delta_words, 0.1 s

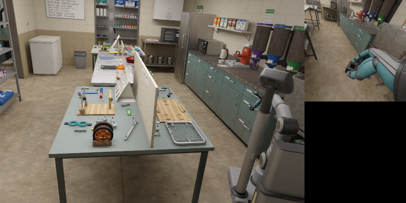R 773 589 1436, -40 87 30, 59 0 81, 23, tips 13 20 105, 18 56 105, 3 56 106. Base. Camera 831, 3 38 92, 100 -8 0

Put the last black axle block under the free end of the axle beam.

R right 3 down 1 away 2 tipaway 0 close 15t502515496i499491498m500495498 B465522469
